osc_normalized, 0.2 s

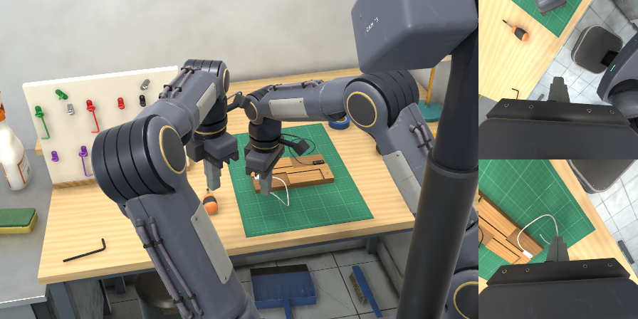R 538 -19 69, 0 0 -100, -70 71 0, 0. L 439 128 206, 0 0 -100, -94 -34 0, 0. Camera -367 334 863, 77 -25 -59, -34 -94 -4

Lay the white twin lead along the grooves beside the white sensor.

[-0.078, -0.077, 0.151, 0.000, -0.002, 0.465, 1.00, -0.002, -0.003, 0.001, 0.000, 0.000, 0.000, 0.99]
